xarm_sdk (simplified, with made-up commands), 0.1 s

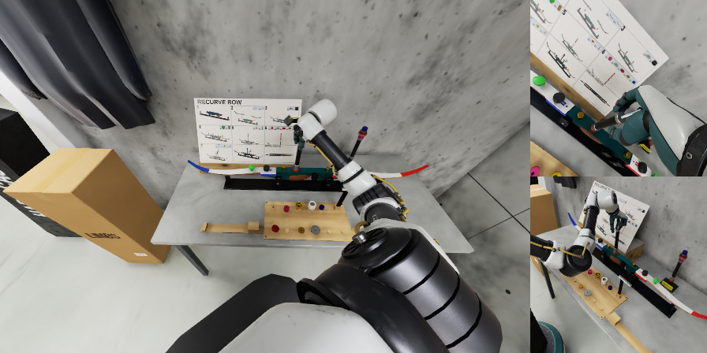R 492 -526 286, 1 0 -100, 90 -44 1, 31, tips 16 25 124, 23 68 125, 7 74 126, -10 40 66, -21 39 59. Base. Head -34 47. Camera 59 -50 756, 56 -38 -73, -57 -82 0
arm.set_servo_cartesian([491.8, -526.5, 286.0, 179.7, -0.1, 63.7])
arm.set_gripper_position(273)
arm.move_thumb(15.6, 25.1, 124.3)
arm.move_index(23.2, 68.3, 125.4)
arm.move_middle(7.2, 73.8, 126.3)
arm.move_ring(-9.7, 39.8, 65.9)
arm.move_little(-20.9, 39.1, 59.3)
base.move(0.0, 0.0, 0.0)
head.move(-34.4, 47.0)

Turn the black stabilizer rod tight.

arm.set_servo_cartesian([486.0, -549.9, 284.9, 180.0, -0.1, 63.5])
arm.set_gripper_position(245)
arm.move_thumb(15.6, 25.3, 124.3)
arm.move_index(23.1, 68.2, 125.4)
arm.move_middle(6.4, 68.0, 125.3)
arm.move_ring(-9.8, 40.6, 65.6)
arm.move_little(-20.6, 39.1, 59.3)
